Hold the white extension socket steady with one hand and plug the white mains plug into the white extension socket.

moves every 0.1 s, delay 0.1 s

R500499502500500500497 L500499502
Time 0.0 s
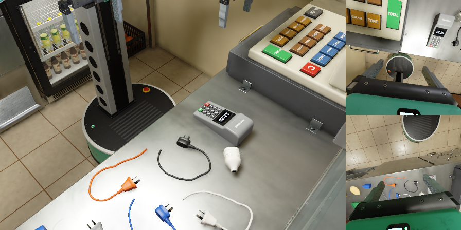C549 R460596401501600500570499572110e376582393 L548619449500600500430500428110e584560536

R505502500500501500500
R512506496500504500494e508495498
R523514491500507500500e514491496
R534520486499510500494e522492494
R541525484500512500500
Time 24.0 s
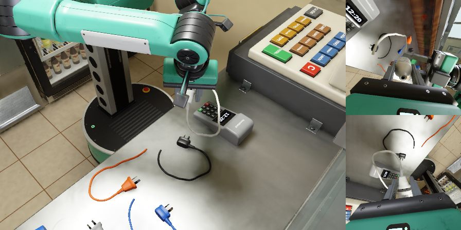C549 R512628378501596527400499507035e423578393 L511623385495558419496419442041e566591508

R502491513 L500505493
R502491513 L500506493
R502492513 L500506493
R502492513
hold
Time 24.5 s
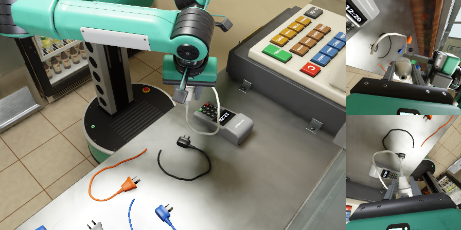C549 R512627379501597525400499507035e422577393 L511623385494559419496419442041e566591507

R503494510 L501504495
R502496507 L501502498
R502497504 L500500501
R501499502 L500498503
R500500500 L499498503
L499497503
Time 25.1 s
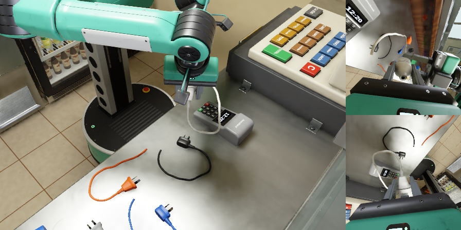C549 R513627379501596528400499506035e423578393 L512623385495559419496419442041e566591508

L499497504
hold
L499497504
hold
L499497503499500500510
R500499500 L499498503499500500509
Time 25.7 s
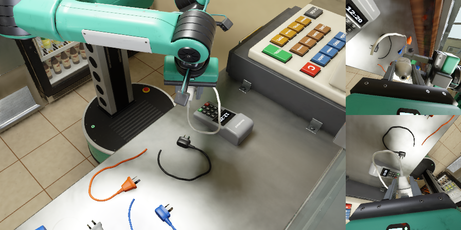C549 R513627379501596528400499506035e423578393 L512623385495558419496419442045e566591508

R500498502 L500499501500500500515
hold
R499498503
hold
R500499501 L499498503
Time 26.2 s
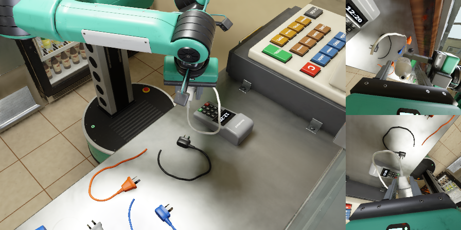C549 R513627379501596528400500506035e423578393 L511623385495558419496419442066e566591508

R500502496 L500495508
R499507490 L501489515e507493510
R500512484499496500500e511506500 L502482525e511488516
R501514481498490499500 L503477534500500501503e515486522
R505511485497478497500 L508476539e519487528
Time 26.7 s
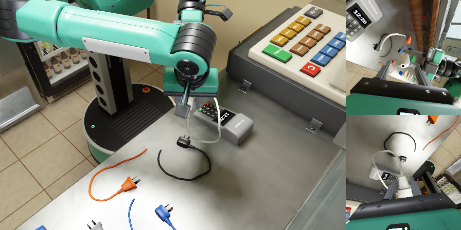C549 R513632372500596527400500499035e426580393 L512617394495558419496419442069e571586514

R508509489495468495500 L513478541500501500504e520489532
R511507492494461494500 L520480542e522493536
R512507494494459494500 L524483542500500500505e522495539
R512506494493458494500 L526484542e521496541
R512507494493458494500 L525485540e519497541
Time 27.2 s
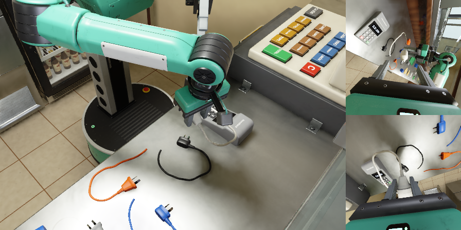C549 R518636367494598517419505442035e433583393 L521608413495558418496418443078e580582530

R512506493494458494500 L520488532
R512506494494458495500 L513492522
R513507494495458494500 L506497511
R513508496497458493500
R512510499500458493500
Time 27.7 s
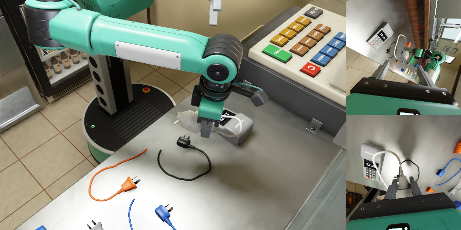C549 R525640363498600502483502401035e437586394 L529604425495558419496418442078e587581545

R511511502503458493500
R511511505505458494500
R510512506505458494500
R510513506506458494500
R510513506506458494500e519515505
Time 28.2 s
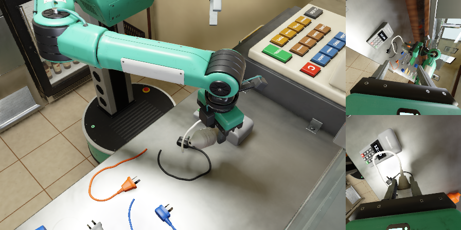C549 R531647364505599510557505418035e440593393 L529604425495558419496418442078e587581545

R510513506506458494500
R509512506505459494500 L500498502
R509514506505461494500
R507517505505463495500
R505524503504471497500
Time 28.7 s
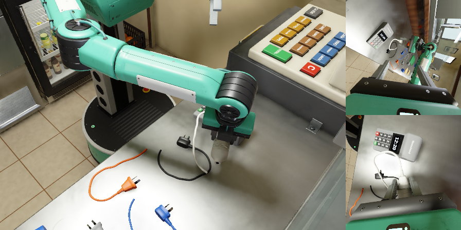C549 R536655366503597524598502479035e449601396 L529604425495558419496418442078e587581545

R503531501503481498500
R501531501502489499500
R500524501500494500500
R499514501
R499507502
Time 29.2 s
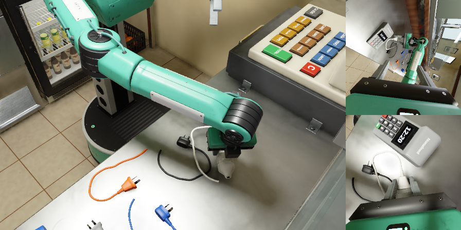C549 R538670366498596528600501506035e459611400 L529604425495558419496418442078e587581545

R499502501500500499500
hold
R499499501500500500500
hold
hold
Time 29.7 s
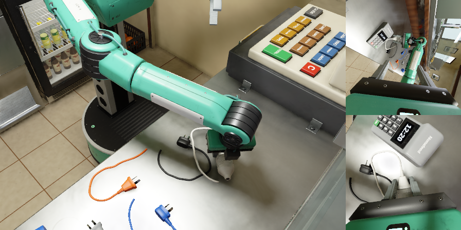C549 R538671366498596528600500506035e459611400 L529604425495558419496418442078e587581545

hold
hold
L499499500
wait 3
R499499502500500500521
hold
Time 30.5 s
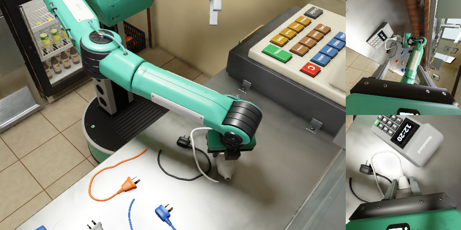C549 R538671366498596528600500506036e459611400 L529604425495558419496418442078e587581544

hold
hold
R498495502
R498489502
R497479502
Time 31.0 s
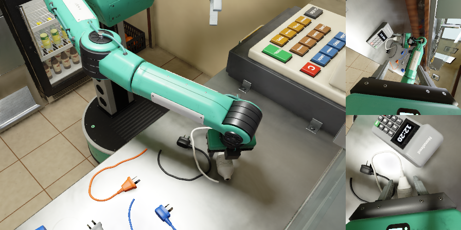C549 R538670366498596528600500506056e459611400 L529604425495558419496418442078e587581544

R495469503
R490462505
R482460506
R475461507
R471463508e468480489
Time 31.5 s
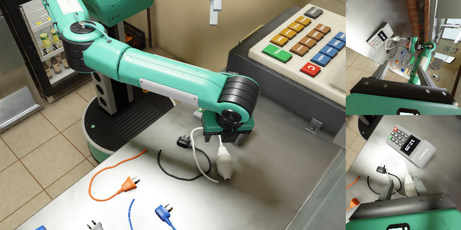C549 R532653368498596528600500506056e451603396 L529604425495558419496418442078e587581545

R474468508
R481476506
R490486504
R495494502
hold
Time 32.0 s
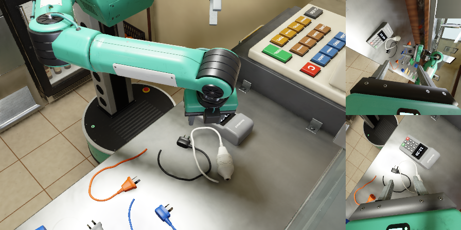C549 R523641371498596528600500506056e438595392 L529604425495558419496418442078e587581545

hold
hold
R500499502
hold
hold
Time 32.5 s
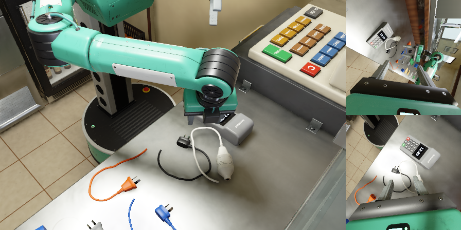C549 R523641371498596528600500506056e437595392 L529604425495558419496418442078e587581544

hold
hold
hold
hold
hold
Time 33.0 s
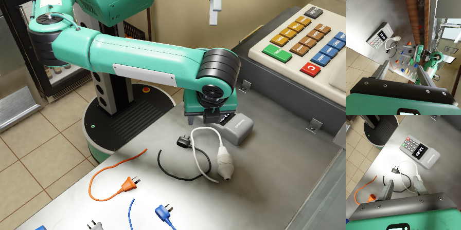C549 R523641371498596528600500506056e437595392 L529604425495558419496418442078e587581544

done
